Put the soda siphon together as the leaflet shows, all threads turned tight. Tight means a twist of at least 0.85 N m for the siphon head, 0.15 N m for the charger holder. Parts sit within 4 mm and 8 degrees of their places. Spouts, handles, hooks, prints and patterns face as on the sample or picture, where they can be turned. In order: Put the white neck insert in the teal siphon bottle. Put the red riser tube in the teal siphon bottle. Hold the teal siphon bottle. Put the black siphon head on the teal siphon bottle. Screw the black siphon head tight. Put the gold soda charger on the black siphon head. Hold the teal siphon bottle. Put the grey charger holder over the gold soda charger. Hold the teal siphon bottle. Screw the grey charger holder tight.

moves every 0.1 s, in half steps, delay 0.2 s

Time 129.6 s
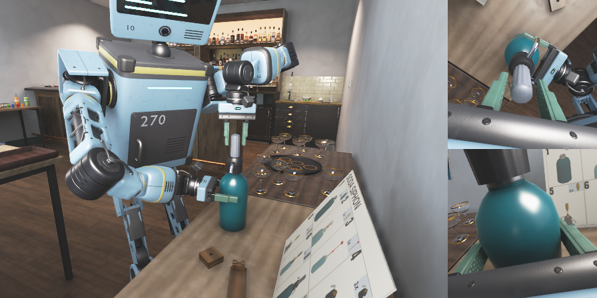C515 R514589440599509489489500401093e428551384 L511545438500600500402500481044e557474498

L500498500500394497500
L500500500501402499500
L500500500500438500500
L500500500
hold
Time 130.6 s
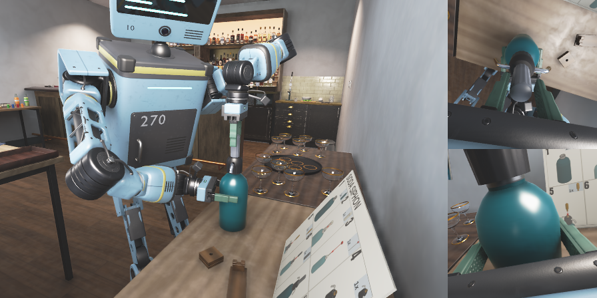C515 R514589440599509489489500401093e428551384 L511545438500600500471500404038e553467499

L499500499500500500494
L499500499500500500494
hold
L499500499500506500494
L499500499500542500500e504508499
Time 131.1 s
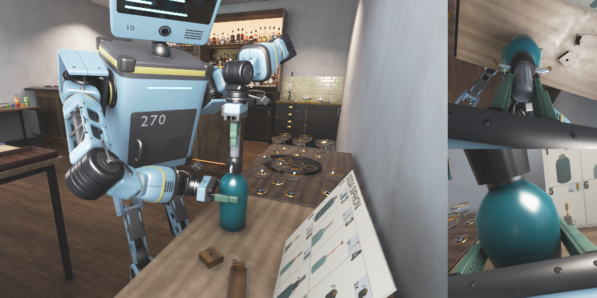C515 R514589439599509489489501401093e427551384 L511545439500600500471500404028e553467498

L500500500499582501500
L500500500499602501500e513522502
L500500497499604501500
L500500497500604503500
L499500499499604501500e508518500
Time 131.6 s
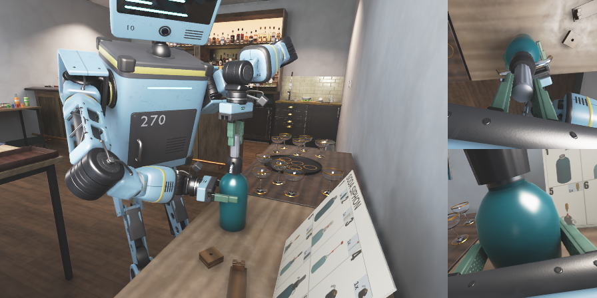C515 R514589440599509489489501401093e427552384 L511545439500600500427500431028e555470498

L499500499499604501500
L499500499500604503500
L499500499500604503500
L499500499498604504500e508518503
L499500499498602504500
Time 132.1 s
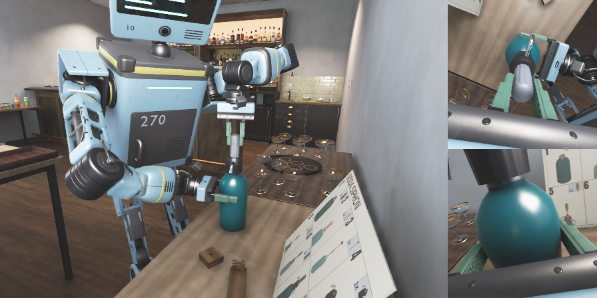C515 R514589439599509489489501401093e427552384 L511545439501600501403500522028e557476498

L499500499500602503500
L499500499500604503500
L499500499500604503500e506516500
L499500499500604503500
L499500499500604503500
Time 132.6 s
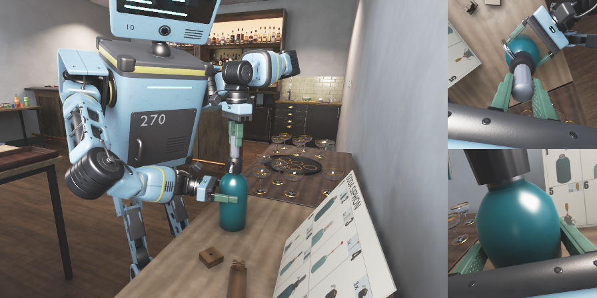C515 R514589439599509489489501401093e427551384 L511545439501600500464500593028e559481498

L499500499500604503500e504518499
L499500499501604504500
L497500500500604503500
L497500500500604503500e503514500
L499500499500604503500
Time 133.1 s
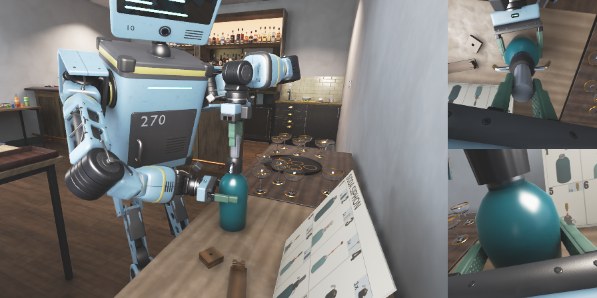C515 R514589439599509489489501401093e427552384 L511545438501600500558500581028e560486497

L499500499500596503500
L500500500501560501500
L499500499501524501500
L497500500
hold
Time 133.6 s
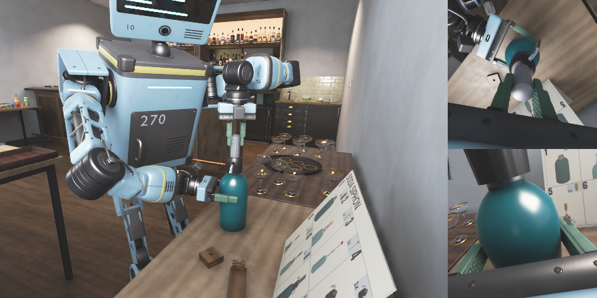C515 R514589439599509488487500401093e428552384 L511545438500600500599500513029e561490497

L499500501499504501532
hold
L500500500
hold
L500498500
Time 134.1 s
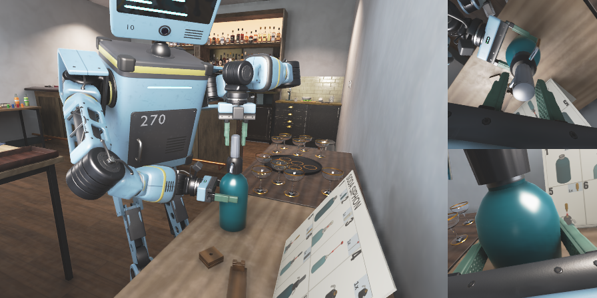C515 R514589440599509489489500401093e428551384 L511545439500600500600500510048e561490497

R499500499500504500500 L500490500
R499500499500508500500 L500476500
R497500497500510500500 L500458500e494472503
R499500499500512500500 L500442500e493464504
R499500499500512500500 L500434500e491466502
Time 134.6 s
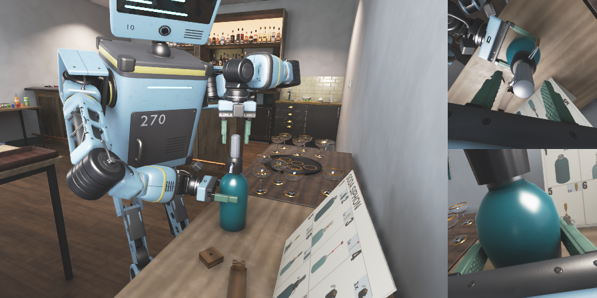C515 R514589440599509487487500401093e428552385 L511543438500600500600500509060e561489497

R497500500500510500500 L500436500e493470504
R500500500500510500500 L500452500e491472502
R500500500500510500500 L500470500e496486501
R500500500 L500488500e500498500
Le499498499
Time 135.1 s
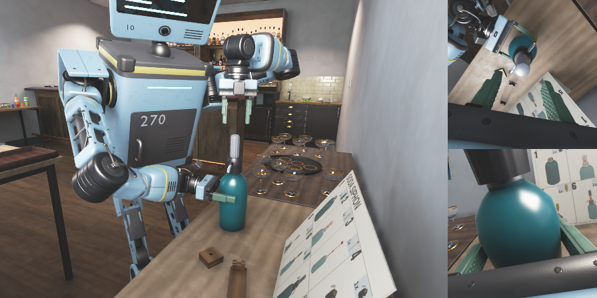C515 R514589439597509477477500403093e428556388 L511527439500600500600500509060e559480499

L500500500
hold
R501500499500500500517
hold
hold
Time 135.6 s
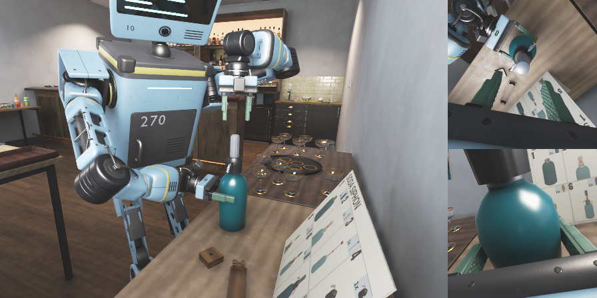C515 R514589439596509474474500403093e429557389 L511525439500600500600500509060e559479499

hold
R499500501
R488498505
R474496507
R454494512e482502495
R437490519e476506494
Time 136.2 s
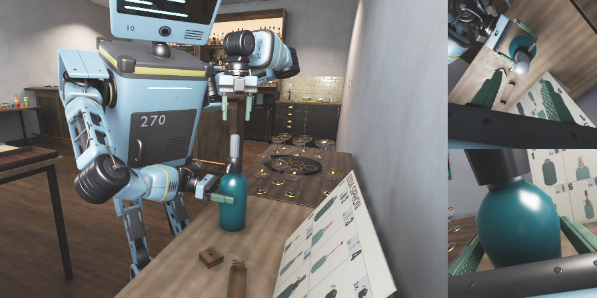C515 R513589439596509474474500403110e428557389 L511525439500600500600500509060e559479499

R429488520e472512496
R432492520e470516497
R448492514e472514498
R465494509e474514501
R484498503e484510501
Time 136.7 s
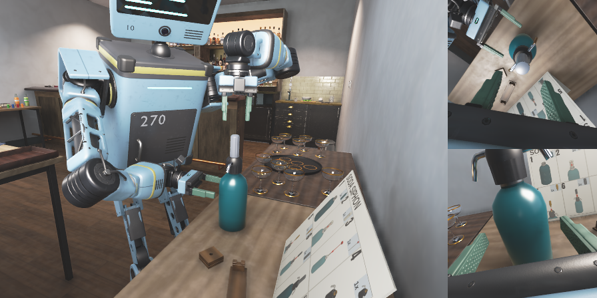C515 R497586444596509475474500403110e422559387 L511525439500600500600500509060e559479499

hold
hold
hold
hold
hold
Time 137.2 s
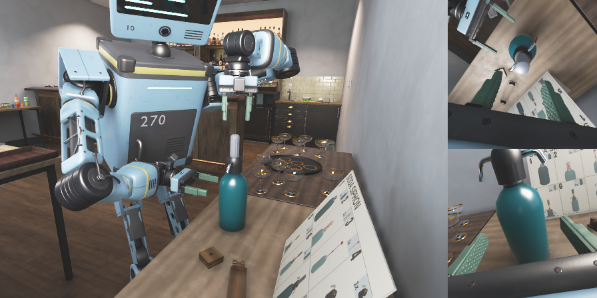C515 R492585445596509474474500403110e418561387 L511525439500600500600500509060e559479499

hold
hold
hold
hold
hold
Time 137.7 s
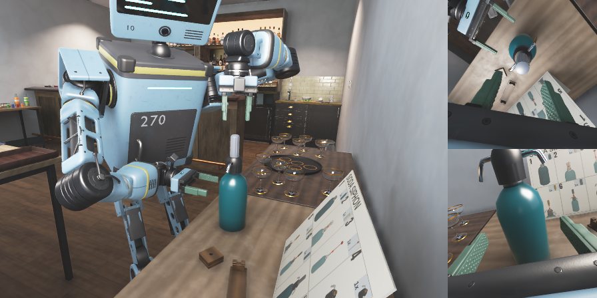C515 R492585445596509474474500403110e418561387 L511525439500600500600500509060e559479499

done
